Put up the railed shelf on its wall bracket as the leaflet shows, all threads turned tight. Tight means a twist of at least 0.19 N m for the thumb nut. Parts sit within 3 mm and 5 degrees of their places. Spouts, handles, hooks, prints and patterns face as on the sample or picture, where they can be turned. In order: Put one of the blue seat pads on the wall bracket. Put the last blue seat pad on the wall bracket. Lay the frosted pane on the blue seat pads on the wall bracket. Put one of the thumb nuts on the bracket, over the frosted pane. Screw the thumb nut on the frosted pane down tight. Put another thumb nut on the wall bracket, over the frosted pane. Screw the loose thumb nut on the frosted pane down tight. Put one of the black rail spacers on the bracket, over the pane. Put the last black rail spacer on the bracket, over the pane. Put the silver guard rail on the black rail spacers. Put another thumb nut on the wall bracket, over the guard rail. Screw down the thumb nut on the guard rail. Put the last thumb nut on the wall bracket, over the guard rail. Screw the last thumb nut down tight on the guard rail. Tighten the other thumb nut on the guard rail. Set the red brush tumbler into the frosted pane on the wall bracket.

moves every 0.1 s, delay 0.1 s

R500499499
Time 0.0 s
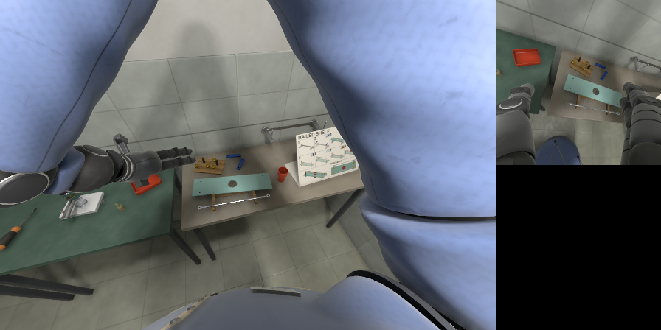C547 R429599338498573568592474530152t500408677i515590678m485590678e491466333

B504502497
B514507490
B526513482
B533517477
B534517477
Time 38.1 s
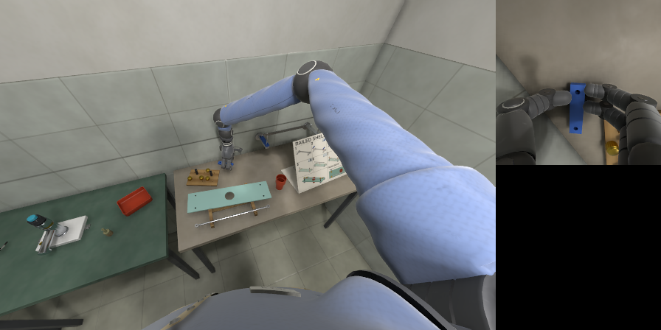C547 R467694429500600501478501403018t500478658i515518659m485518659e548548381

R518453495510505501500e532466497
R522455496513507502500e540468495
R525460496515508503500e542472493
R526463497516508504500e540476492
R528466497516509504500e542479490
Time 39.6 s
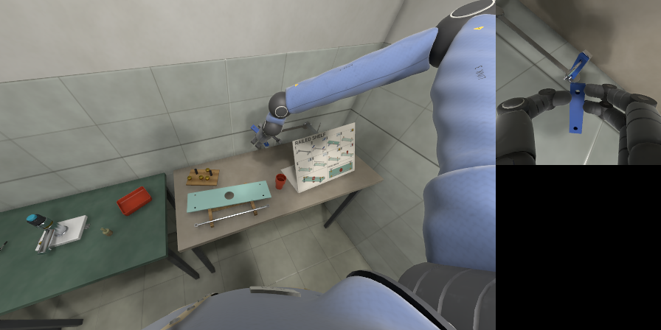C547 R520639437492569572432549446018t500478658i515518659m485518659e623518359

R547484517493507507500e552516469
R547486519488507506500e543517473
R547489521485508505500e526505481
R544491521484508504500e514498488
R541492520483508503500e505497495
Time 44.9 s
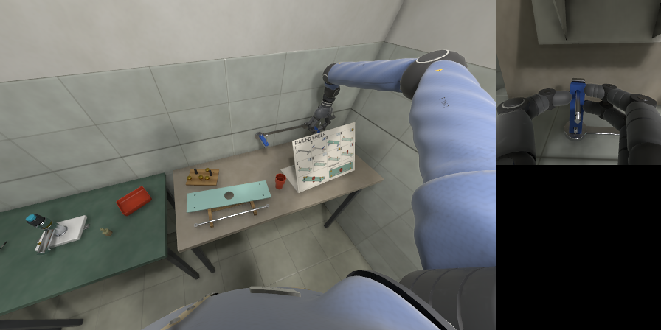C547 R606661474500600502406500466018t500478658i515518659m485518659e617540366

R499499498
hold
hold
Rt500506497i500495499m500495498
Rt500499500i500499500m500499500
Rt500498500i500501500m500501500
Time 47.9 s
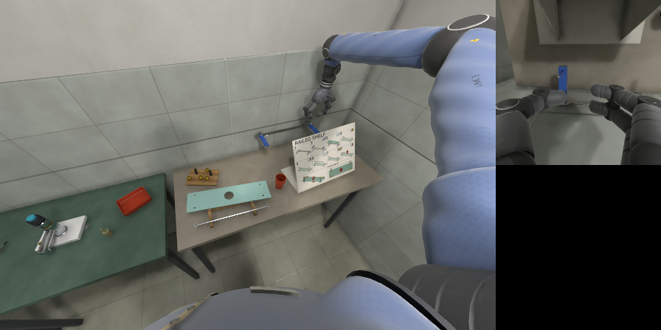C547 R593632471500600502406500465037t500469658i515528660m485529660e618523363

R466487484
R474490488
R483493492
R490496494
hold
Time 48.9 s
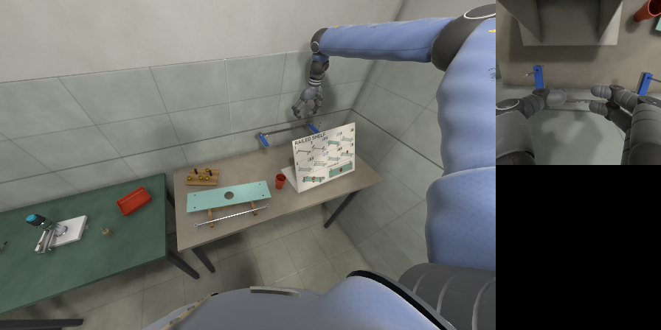C547 R575627463499600501406500465039t500468659i515530660m485530661e619519362

R475508478502498500500t500473515i500526512m500526512e508503496
R470510473506496501500t500470509i500526504m500526504e519506490
R467512472511492502500t500476502i500522501m500522501e528510485
R468511474514490502500i500515500m500515500e528509484
R470510476515489501500t500492499
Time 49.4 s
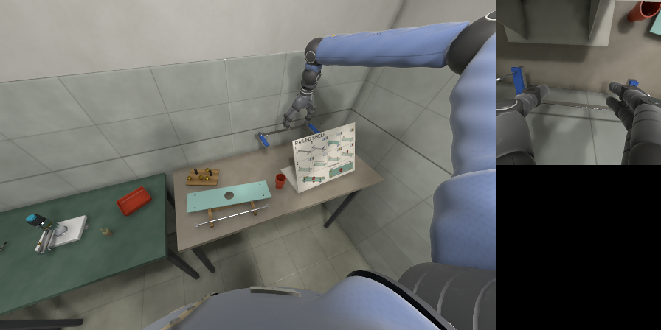C547 R562633451498599511409503459113t500432678i515567678m485567678e628521357

R471510477516489500500i500503500
R470510478516489500500
R470510479515489500500
R471511479515489499500e511511494
R471511478516489498500e507511497
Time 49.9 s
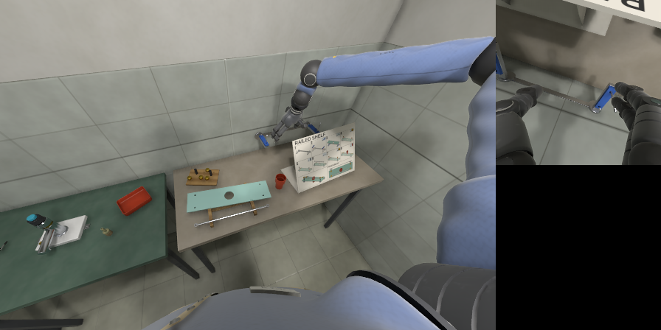C547 R545640440493591540420519443128t500423677i515575678m485574678e639526351

R469510478516490497500e504513500
R469511478516490497500e499515504
R469511478515490496500
R468511476515490495500
R466512475514490494500
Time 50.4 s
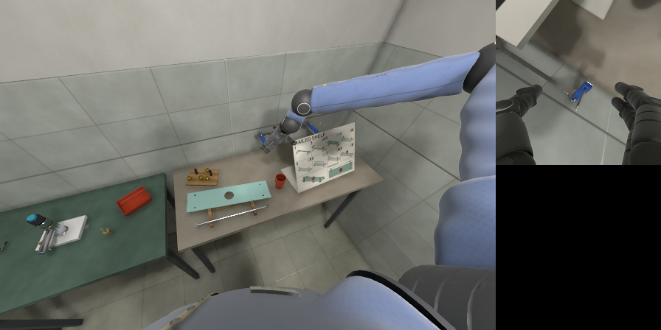C547 R528646429489576564434542438128t500423677i515575678m485574678e635532355

R463513473511489492500e474511520
R460513470507489490500
R460512470500489489500
R463511472494489488500e453493524
R467509473490490489500e457488519
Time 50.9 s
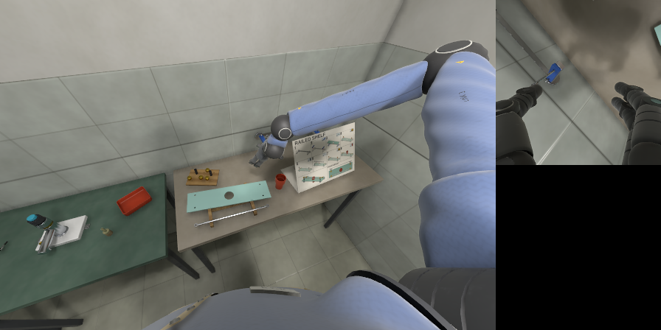C547 R509653413487571569456559432128t500423677i515575678m485574678e613533368

R471508474488491489500e462490515
R473507475486491490500e465489512
R473507476485491490500
R473507476485490491500
R474507476485490492500
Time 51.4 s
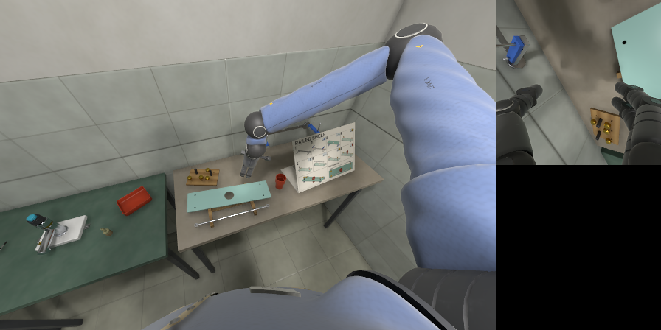C547 R495658401490585551479549415128t500423677i515575678m485574678e596528374

R476507476485490493500
R477507475485489494500
R477507475485489494500e477502506
R478508474485489495500e475502505
R478509473486490496500e477506505
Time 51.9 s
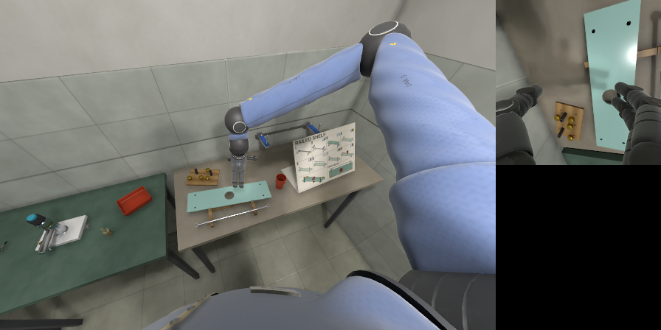C547 R483664387495597524503525403128t500423677i515575678m485574678e581528378

R479510473486490496500e479513506
R480511473488492497500e480515506
R483513475491494498500e482515505
R489512481495496499500e488512503
R494508489
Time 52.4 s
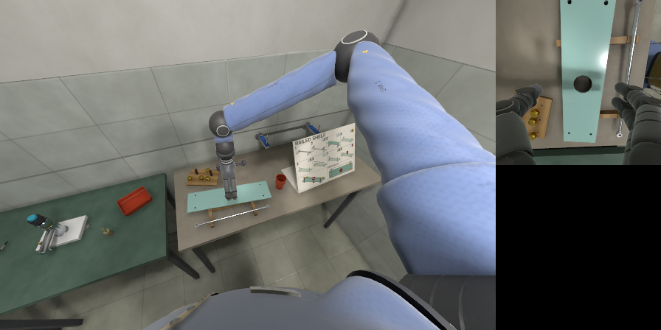C547 R473671372500600501520501402128t500423677i515575678m485574678e568533380

R498504494
hold
hold
hold
hold
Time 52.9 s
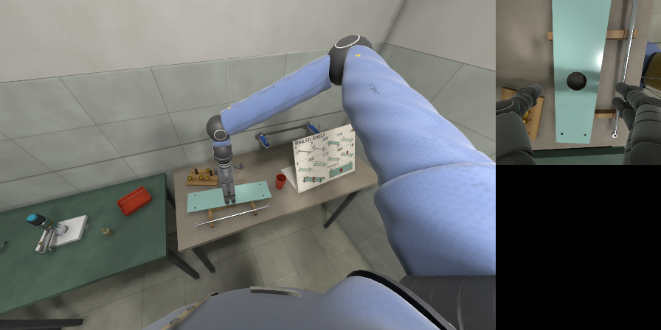C547 R471673369500600500521500402128t500423677i515575678m485574678e566535381

hold
R499500500
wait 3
R499503499
R499510500
R499520501
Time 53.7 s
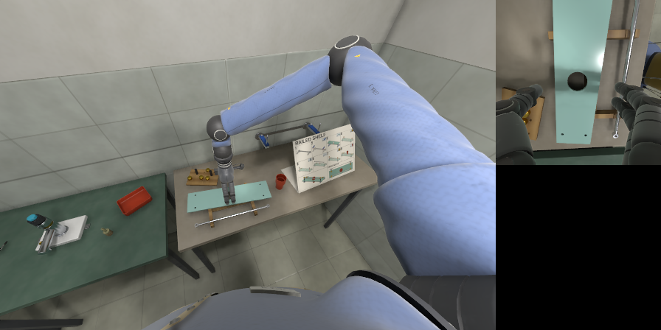C547 R471675369500600500521500402128t500423677i515575678m485574678e566537381

R499527501
R499529501
R500525500e495519501
R500518498e498511501
R499510499e498509500
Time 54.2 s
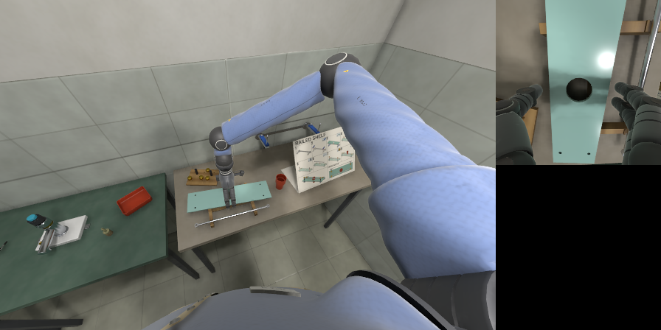C547 R471688370500600499522499402128t500423677i515575678m485574678e564545382

R500504499
hold
hold
hold
Rt500507500i500495500m500496500
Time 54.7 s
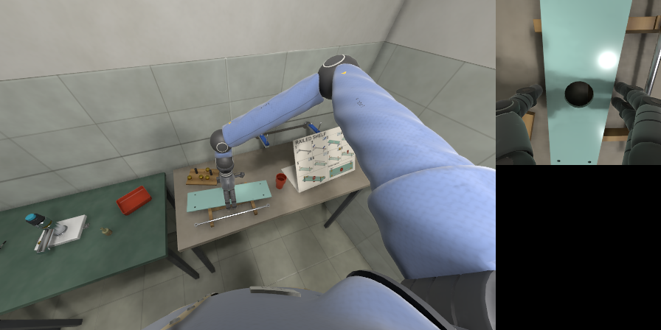C547 R472689370500600500521500402128t500423677i515575678m485574678e563546382

R499499499t500508500i500494500m500495500
Rt500506500m500495500
Ri500494500m500495500
Ri500494500m500495500
Rt500501500i500494500m500495500
Rt500502500i500499500m500495500
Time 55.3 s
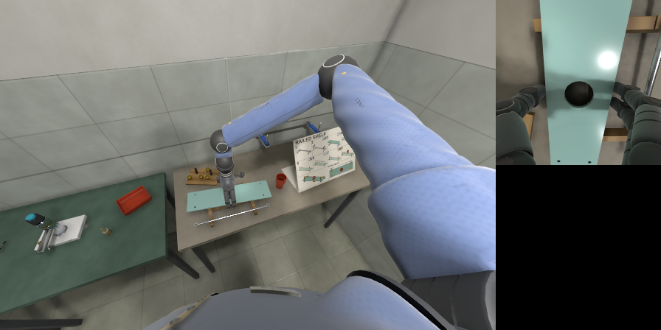C547 R471690370500600500521500402114t500430677i515567678m485568678e563546382

Rt500503500m500500501
Rt500504500m500501500
Rt500509501i500490501m500491501
Rt500520501i500481501m500481501
Rt500529499i500473500m500474500
Rt500529499
Rt500531498i500475499m500476499
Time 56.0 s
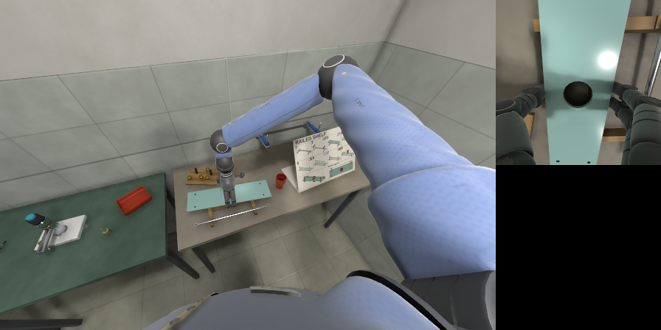C547 R472690370500600500521500402107t500434677i515563678m485563679e563546382

Rm500477499
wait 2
R499496499
R499492499
R499487499
R499482499
R499476499
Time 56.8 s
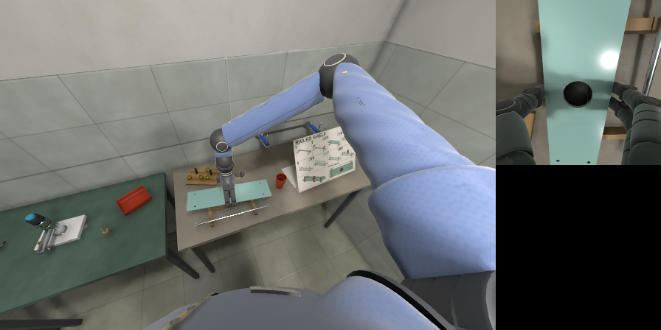C547 R472688370500600500521500402107t500434677i515563678m485563679e564545381

R499475499
R499480498
R499487499
hold
R499496499
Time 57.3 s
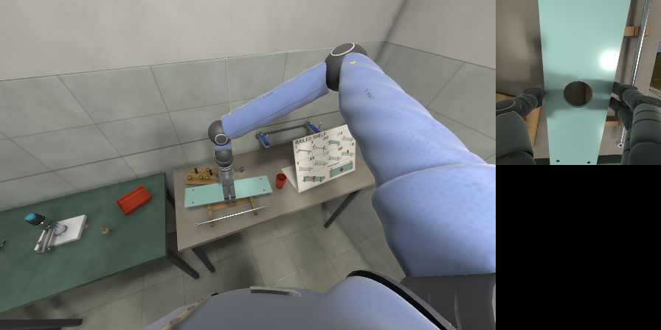C547 R472678370500600500521500402107t500434677i515563678m485563679e566539381

hold
hold
R499491499
R500485500
R504476501500501500500e506484497
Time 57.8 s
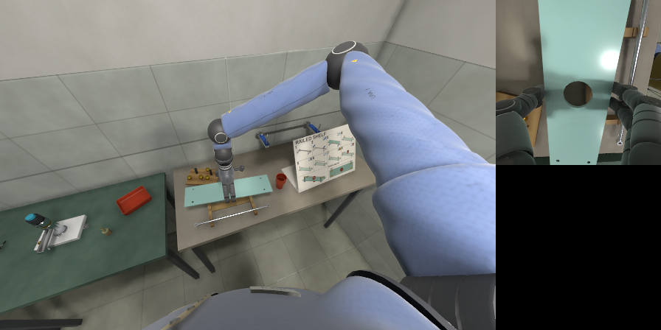C547 R472676370500600500521500402107t500434677i515563678m485563679e566537381

R508469501500504499500e511479496
R510466503500510499500e518481496
R512469505499515500500e520486495
R511474506499517500500e518488495
R511478505499518499500e516493496
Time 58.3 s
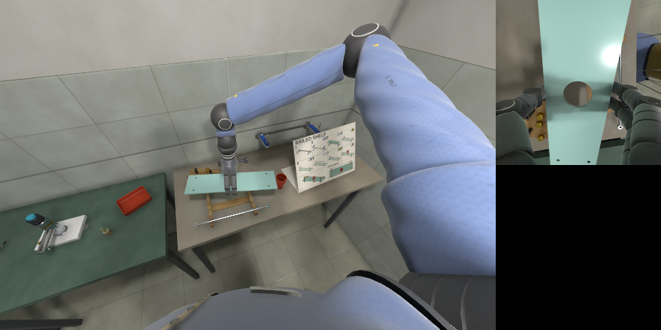C547 R477662373500600499504499400107t500434677i515563678m485563679e573529379

R511479506499519499500e515494496
R511481506499519499500e515494496
R511482506500518499500e515496496
R512482507500518499500e515494495
R513482508499519499500e516495495
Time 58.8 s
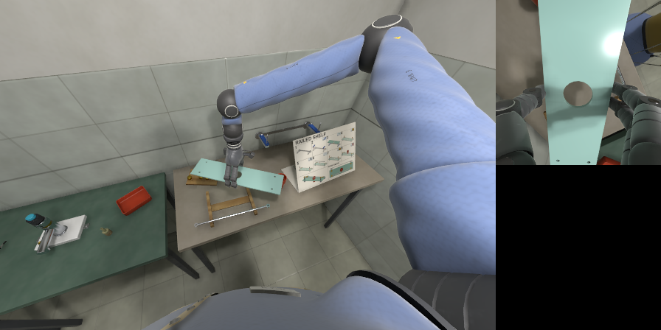C547 R484652377501600498466498406107t500434677i515563678m485563678e583524376

R512483508499519499500e515497496
R512483509500518499500e514495495
R512484509500518499500e509487494
R513485508500518499500e507478492
R513484510500519499500e509483493
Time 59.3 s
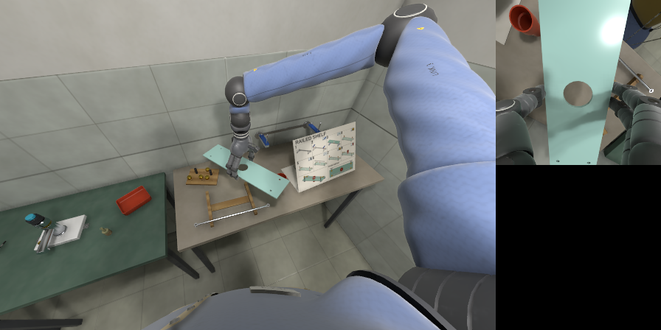C547 R490646382501600496438498422107t500434677i515563678m485563678e589520374

R514485510499519498500e512494495
R513485511500518498500e513498496
R513487511500518499500e512498495
R513487512500519499500
R513486512500519498500e509494495
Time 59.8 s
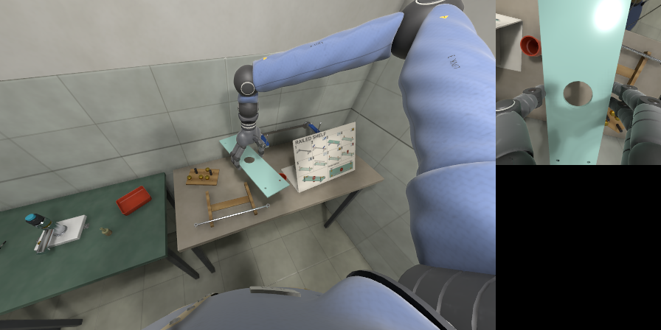C547 R498639388502600495414499449107t500434677i515563678m485563678e595515371

R512486512500518498500e504483494
R512487512500518498500e504484494
R513488512500519498500e508493495
R513489513500519499500e509500496
R513489514500518499500e509502497
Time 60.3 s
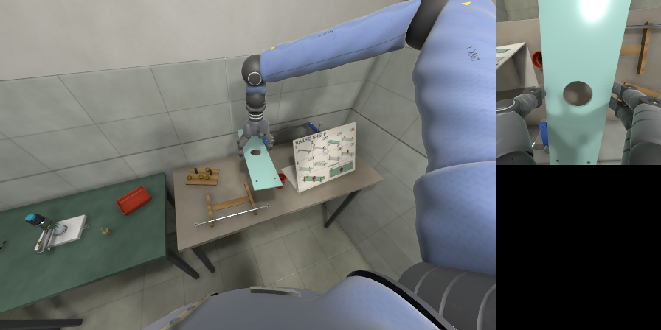C547 R507634397503600494401502486107t500434677i515563678m485563678e601509367

R513489514500518498500e507502498
R512490514500518498500e505499498
R511490515500518498500e500488496
R511490514500519498500e498486496
R511490515501519498500e500494498
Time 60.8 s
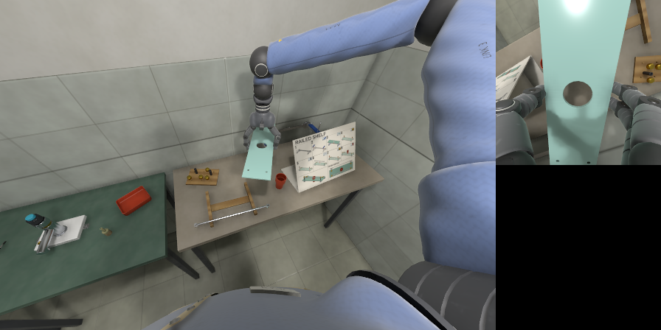C547 R513630406503600492403505522107t500434677i515563678m485563678e602506365

R512491515501518498500e503501499
R512491516500518498500e502504500
R511492516500518498500e501505501
R510492516501518498500e500504502
R510492516501519498500e495496501
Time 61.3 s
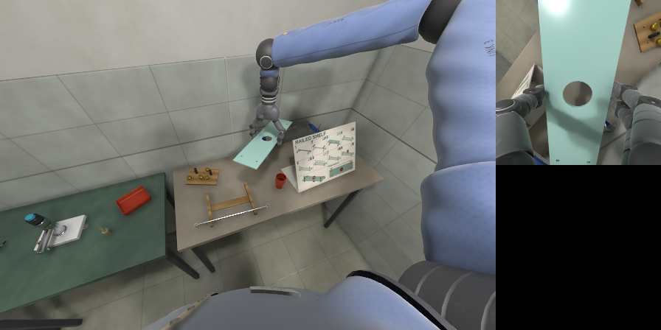C547 R520627415504600491416508554107t500434677i515563678m485563678e604506365

R510493516500519497500e491490500
R510493516501518497500e492495501
R509493517501518498500e496502502
R510495517501519498500e496506504
R510497519501519498500e495507505
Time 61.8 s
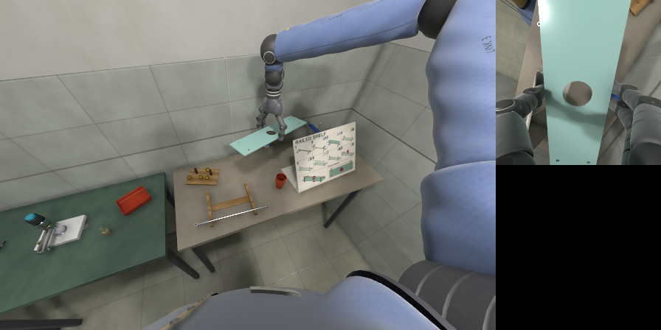C547 R526626425505599490442511580107t500434677i515563678m485563678e602504365

R509498520501517498500e493509506
R509501519500515498500e491510507
R508505517500512498500e491512508
R504507511501508498500e493512507
R501506504501504499500e496509504
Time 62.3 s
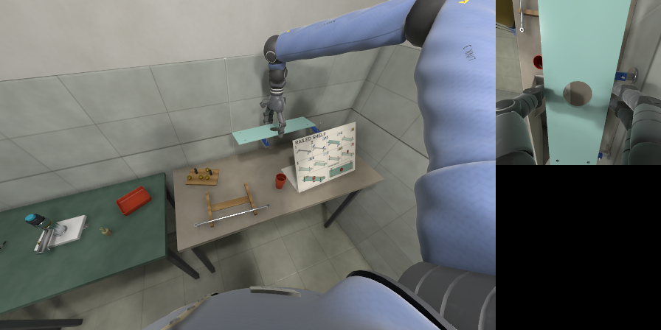C547 R531629435505599489464512592107t500434677i515563678m485563678e599508367

R499502499e498505502
R499498498e498503502
Re498503502
hold
hold
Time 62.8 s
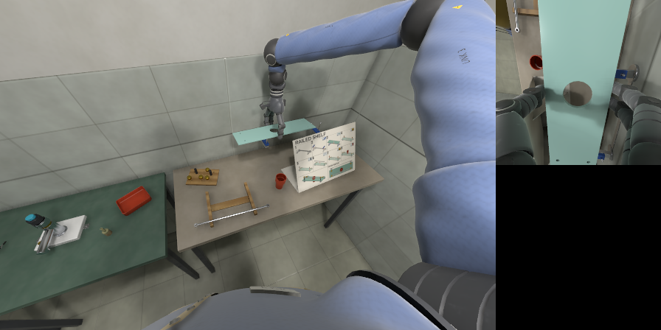C547 R531631435505599489466512593107t500434677i515563678m485563678e599510368

R503497502501500500500
R508497505502500501500
R514497509504500502500
R518497513505500502500e513503496
R523497517506500502500e516503494
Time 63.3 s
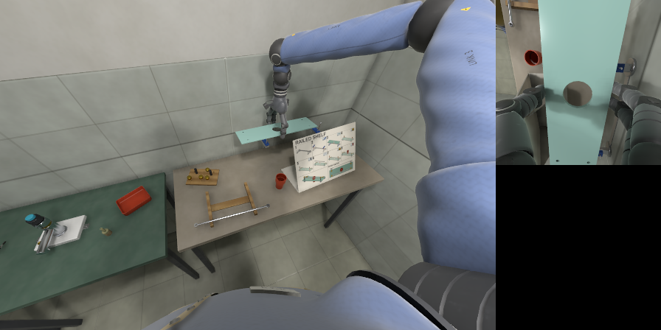C547 R535631439503600493465507594107t500434677i515563678m485563678e603511367

R526497520507500502500e519505493
R528497520508500502500e522506492
R528497520508500502500e522507492
R528498521508500503500e520508493
R527498520508500503500e520508492
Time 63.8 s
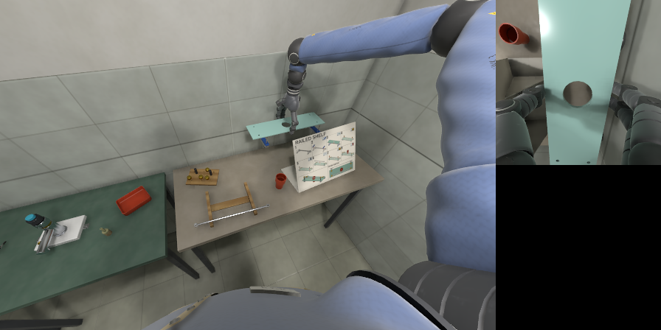C547 R551632453498600507465493593107t500434677i515563678m485563678e616513361

R526497519507500502500e518507492
R523498518507500502500e515508494
R514502516506500502500e509512499
R506505513504500501500e504518503
R500505510503500500500e501520505
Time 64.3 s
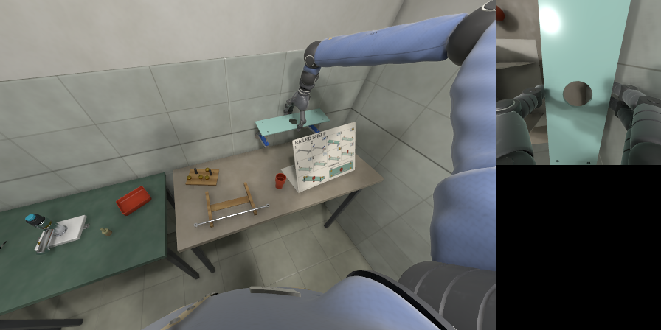C547 R561634463494598517466482592107t500433677i515563678m485563678e623516359

R498504506502500500500e499516505
R498500501
hold
R499495498
hold
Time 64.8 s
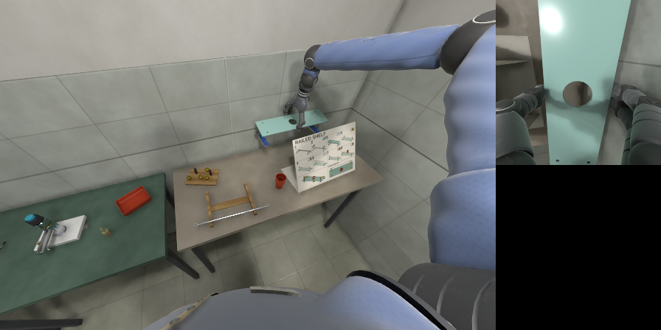C547 R561637465494598519466480592107t500433677i515563678m485563678e624521359

hold
hold
R498499499
R498500499500501500500
R499501498
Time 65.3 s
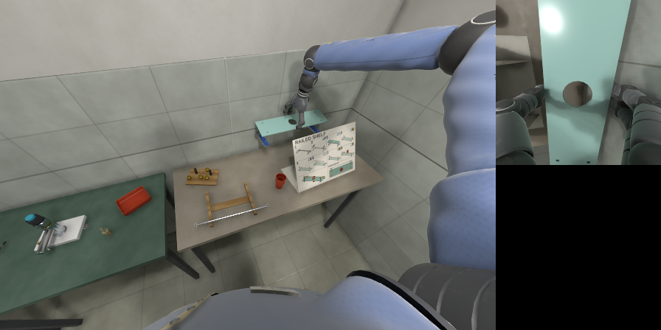C547 R561638465494598519466480592107t500433677i515563678m485563678e624521360

R499502498
R499502498
R499500498
R499498498
hold
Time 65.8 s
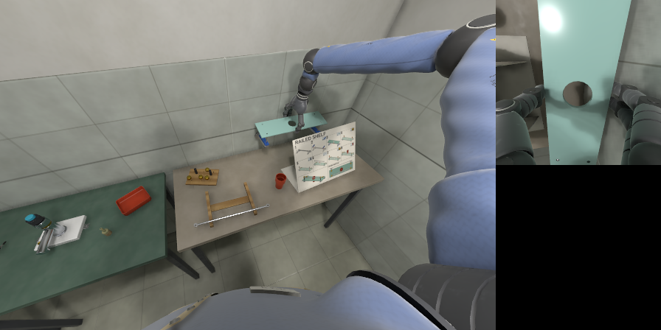C547 R561640465494598519466480592107t500433677i515563678m485563678e623523360

hold
hold
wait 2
R499495498
hold
hold
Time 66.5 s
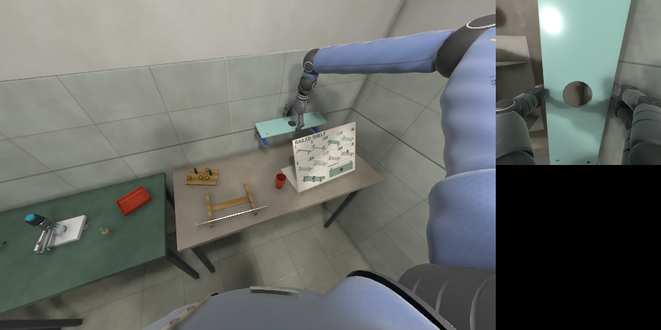C547 R561640465494598519466480592107t500433677i515563678m485563678e624523360

hold
R499500499t500529499i500479499m500479499
R500504499t500528499i500480499m500480499
R500509498t500527500m500481500
R500512498501500499500t500526500i500481500
R500513499t500525500i500482500m500482500
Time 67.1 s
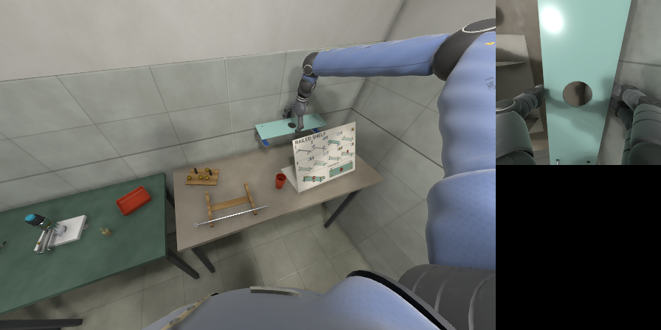C547 R561645465495598519466480592107t500433677i515563678m485563678e623526361

R499512499t500525500m500483500
R499510498500499500500t500524500i500483500
R499508498e495506504
R500505498
R499503498
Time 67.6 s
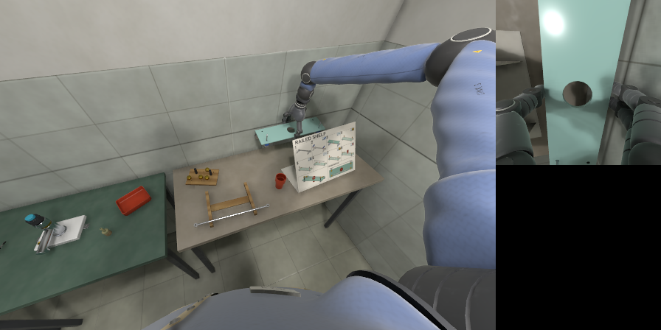C547 R561652465495598519466480592107t500433677i515563678m485563678e623529362

hold
hold
R500496499
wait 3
R499497498t500520500i500486500m500486500
R499499498501500500500t500518500i500488500m500488500
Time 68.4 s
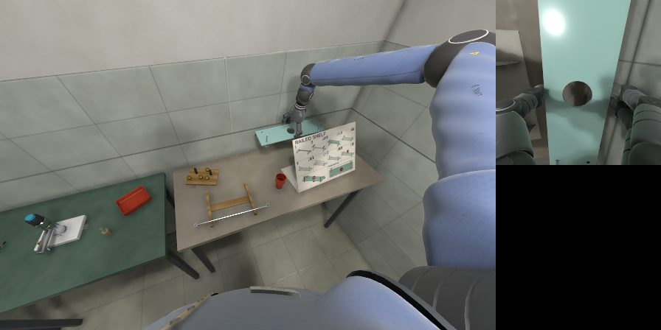C547 R562654465495598519466480592107t500433677i515563678m485563678e623530362

R499501499t500516500i500489500m500489500
R499502499502500501500t500515500i500490500m500490500
R499503499t500515501
R499505499502500501500m500491500
R498508499503500501500t500515501i500489500m500489500
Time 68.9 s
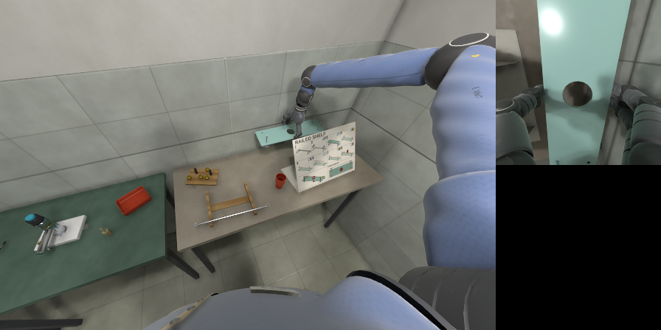C547 R562655466494598521466479592108t500433676i515563678m485563678e624532362

R499509499
R499507499503500501500
R499505499t500514500i500487500m500487500
R499503498503500501500t500513501
R499503498503500501500i500486500m500486500
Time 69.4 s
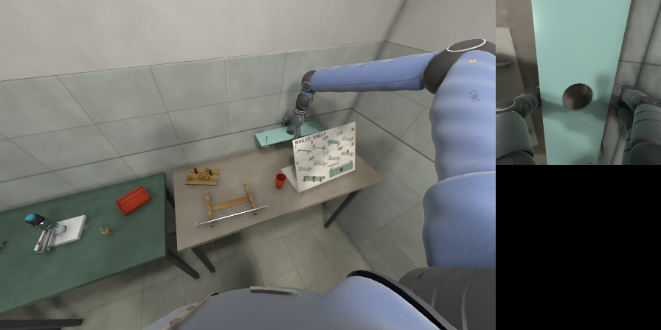C547 R561659466493597523466476591103t500438676i515563678m485563678e625534361

R499503499t500510501
R499503499
Rt500509501i500488500m500488500
hold
R499498498t500506501i500493500m500493500
